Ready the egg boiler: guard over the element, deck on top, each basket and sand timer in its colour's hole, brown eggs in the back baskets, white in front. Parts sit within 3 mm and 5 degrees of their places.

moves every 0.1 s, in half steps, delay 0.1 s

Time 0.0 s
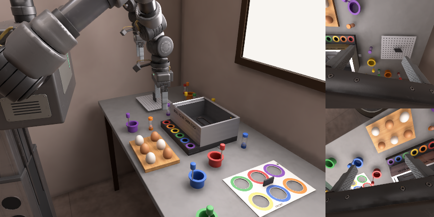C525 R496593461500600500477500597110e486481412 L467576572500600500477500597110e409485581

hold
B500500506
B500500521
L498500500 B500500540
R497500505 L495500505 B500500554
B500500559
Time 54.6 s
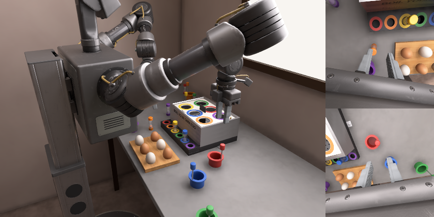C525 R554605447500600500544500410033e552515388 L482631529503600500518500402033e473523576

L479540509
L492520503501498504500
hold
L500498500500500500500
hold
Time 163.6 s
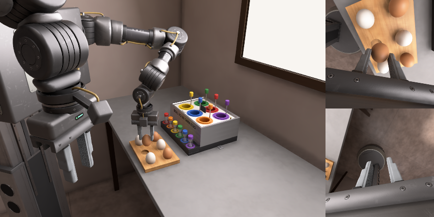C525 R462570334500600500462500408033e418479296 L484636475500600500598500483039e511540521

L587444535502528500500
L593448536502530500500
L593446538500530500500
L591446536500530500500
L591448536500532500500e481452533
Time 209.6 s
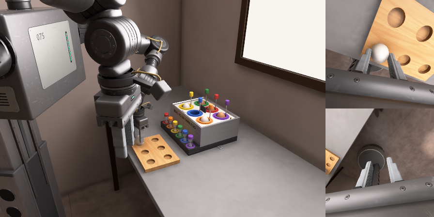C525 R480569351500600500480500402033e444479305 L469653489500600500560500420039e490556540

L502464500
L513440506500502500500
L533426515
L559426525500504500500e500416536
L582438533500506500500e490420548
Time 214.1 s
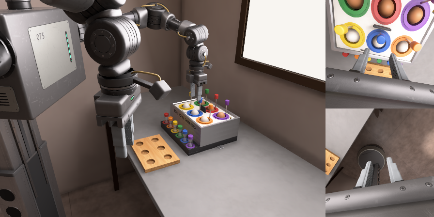C525 R480569352500600500480500402033e444479305 L537608514501600500543499410046e490516548

L486476411
L483492393
L482498389
L482500389
L482500389
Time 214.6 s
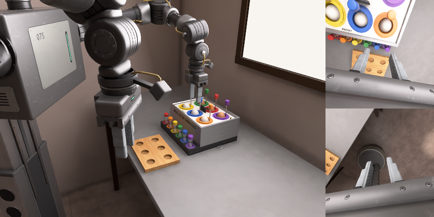C525 R481569351500600500480500402033e444479305 L532604486501600500543500410046e497513533

L480502390e525492415
L480502388e520480410
L482500389
L483498393
L486500411
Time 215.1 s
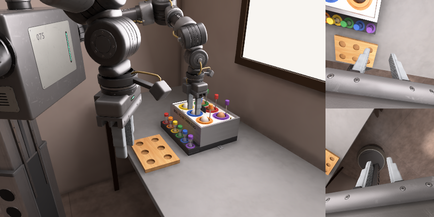C525 R480570351500600500480500402033e444479305 L528604461501600500543500410046e502512511

L489500435
L493500467
hold
hold
L500500502
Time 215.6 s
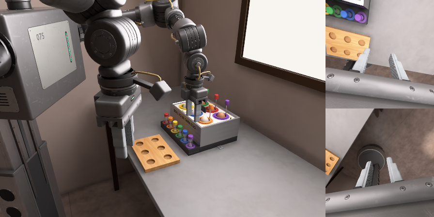C525 R480569351500600500480500402033e444479305 L527604452501600500543500410046e503512503

hold
hold
hold
hold
hold
hold
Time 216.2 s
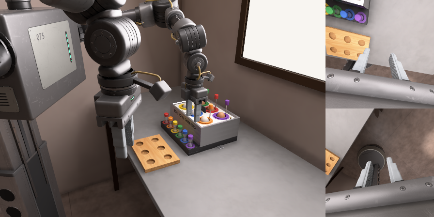C525 R480569351500600500480500402033e444479305 L527605452501600500543500410046e503512503

hold
hold
hold
hold
hold
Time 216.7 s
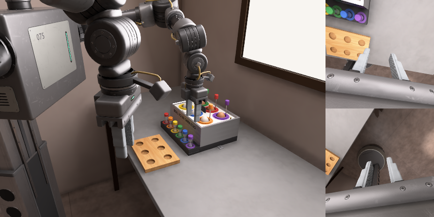C525 R480569351500600500480500402033e444479305 L527605452501600500543500410046e503512503

done
